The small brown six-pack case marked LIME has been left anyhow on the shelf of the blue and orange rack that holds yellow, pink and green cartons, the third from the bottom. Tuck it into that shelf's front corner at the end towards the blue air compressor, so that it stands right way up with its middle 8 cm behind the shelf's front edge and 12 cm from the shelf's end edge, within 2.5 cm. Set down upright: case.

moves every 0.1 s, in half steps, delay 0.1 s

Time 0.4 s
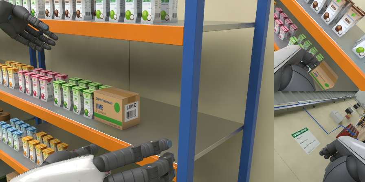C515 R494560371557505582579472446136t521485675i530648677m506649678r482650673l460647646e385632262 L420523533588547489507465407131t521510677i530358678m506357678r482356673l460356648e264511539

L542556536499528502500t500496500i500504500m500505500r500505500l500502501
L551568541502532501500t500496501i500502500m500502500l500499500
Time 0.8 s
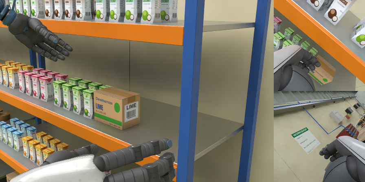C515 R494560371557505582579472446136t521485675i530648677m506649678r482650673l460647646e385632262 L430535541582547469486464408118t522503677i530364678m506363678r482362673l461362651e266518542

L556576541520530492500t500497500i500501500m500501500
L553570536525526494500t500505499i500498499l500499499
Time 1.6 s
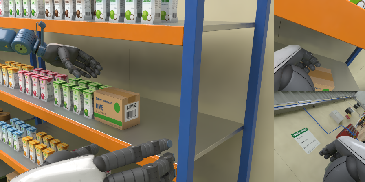C515 R495560371557505582579472446136t521485675i530648677m506649678r482650673l460647646e385632262 L452563555573556460451502413118t521503676i530364678m506363678r482363673l461363651e280526552

L542538519534514493500
L542538519535512491500m500501500
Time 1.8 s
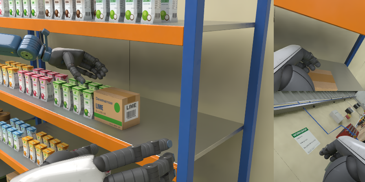C515 R495560371557505582579472446136t521485675i530648677m506649678r482650673l460647646e385632262 L456567558572559463446514417118t521503676i530364678m506363678r482363673l461362651e284528554

L540538518535512491500
L540536518535512491500
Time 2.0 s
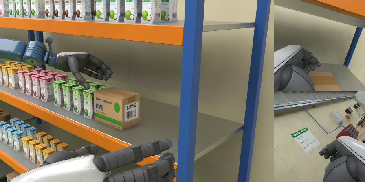C515 R495560371557505582579472446136t521485675i530648677m506649678r482650673l460647646e385632262 L461572560572561467442526422118t521503676i530364678m506364678r482363673l461362651e288531557

L536532517532510492500e541554517
L531526513530508494500e533556514
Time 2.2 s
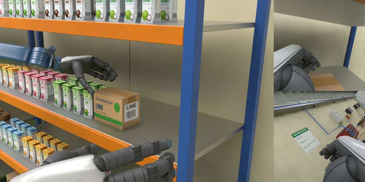C515 R495560371557505582579472446136t521485675i530648677m506649678r482650673l460647646e385632262 L465576563572563471439536429118t521503676i530364678m506364678r482363673l461362651e292536558

L526520511525506494500e530546511
Re508504503 L521516507518506496500e527536507
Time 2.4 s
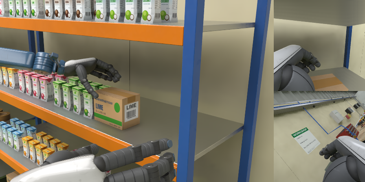C515 R495560371557505582579472446136t521485675i530648677m506649678r482650673l460647646e385632262 L469580565572565475438545436118t521503676i530364678m506364678r482363673l461362651e296541560

L514512507513504498500e520526505
L509506503511502498500e516518503
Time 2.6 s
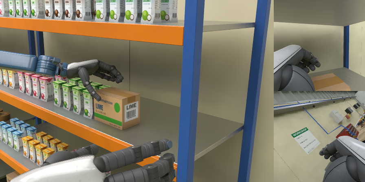C515 R495560371557505582579472446136t521485675i530648677m506649678r482650673l460647646e385632262 L471582566572566478437549440118t521503676i530364678m506364678r482363673l461362651e298545560

Le512514502
L499498497
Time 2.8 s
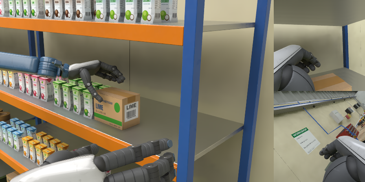C515 R495560371557505582579472446136t521485675i530648677m506649678r482650673l460647646e385632262 L472583567572566480437551442118t521503676i530364678m506364678r482363673l461362651e299547561

L496496499500500500500
L499496497
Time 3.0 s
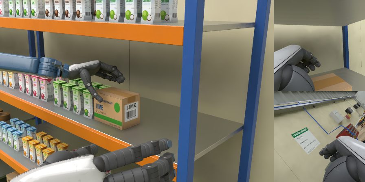C515 R494560371557505582579472446136t521485675i530648677m506649678r482650673l460647646e385632262 L472583567572566480437552442118t521503676i530364678m506364678r482363673l461362651e299548561

Lm500499500l500499500
L502496501501498504500t500504500i500496500m500496500r500496500l500497498
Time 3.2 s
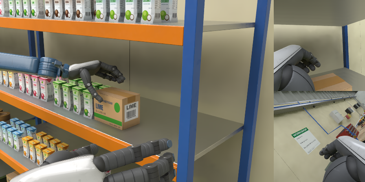C515 R494560371557505582579472446136t521485675i530648677m506649678r482650673l460647646e385632262 L472583567572566480437552442118t521503676i530364678m506364678r482363673l461362651e299547561

L504496506499496510500t500506500i500494500m500494500r500495500l500495498
Re502500505 L512498508498494518500t500504500e535466508
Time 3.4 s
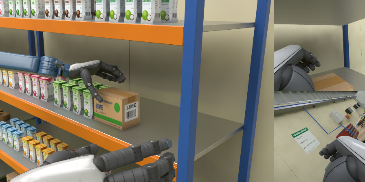C515 R495560371557505582579472446136t521485675i530648677m506649678r482650673l460647646e385632262 L473583568571568480436550442124t521506676i530361678m506361678r482360673l461363651e300546561

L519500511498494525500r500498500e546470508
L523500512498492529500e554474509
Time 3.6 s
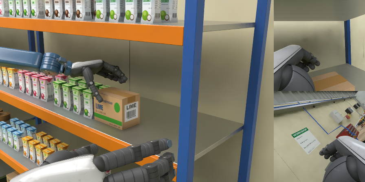C515 R494560371557505582579472446136t521485675i530648677m506649678r482650673l460647646e385632262 L474583569566572481434545439129t521509676i530358678m506358678r482358673l461358649e302543562

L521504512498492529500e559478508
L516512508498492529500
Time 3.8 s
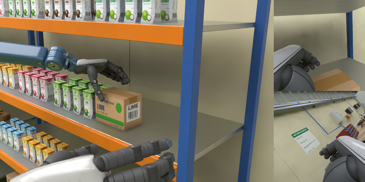C515 R495560371558505582579472446136t521485675i530648677m506649678r482650673l460647646e384632262 L477584571559579482431536437129t521509676i530358678m506358678r482357673l460358648e308540563

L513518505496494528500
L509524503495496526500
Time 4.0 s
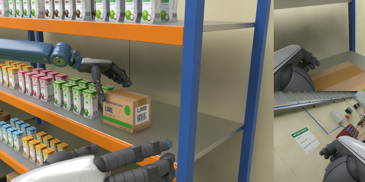C515 R495560371558505582579472446136t521485675i530648677m506649678r482650673l460647646e384632262 L478586572550584481429528435129t521509676i530358678m506358678r482357673l460358648e313538563

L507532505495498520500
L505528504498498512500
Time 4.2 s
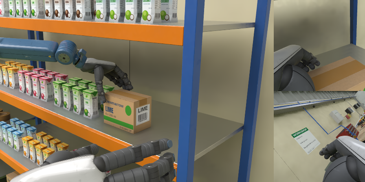C515 R495560371558505582579472446136t521485675i530648677m506649678r482650673l460647646e385632262 L479590572543588479428519434129t521509676i530358678m506358678r482357673l460358648e318539564

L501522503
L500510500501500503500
